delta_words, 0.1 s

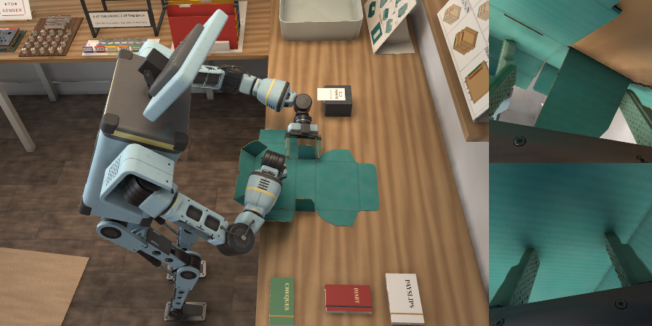R -10 1488 1201, -10 95 31, -95 0 -32, 71. L 128 1468 1323, -5 45 -89, 97 23 6, 110. Base. Camera 2265, -5 75 66, 100 7 0

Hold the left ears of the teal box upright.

R left 2 down 12 tipaway 0 open 1 L left 7 up 10 tipnear 1 B500500500
